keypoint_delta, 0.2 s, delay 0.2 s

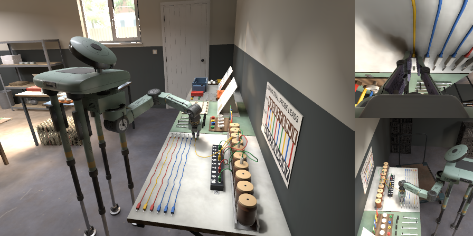R 105 656 1273, 7 91 40, -98 0 17, 11. Base. Camera 1501, -1 38 93, 100 3 0

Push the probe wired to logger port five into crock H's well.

R512470501484506490505506484
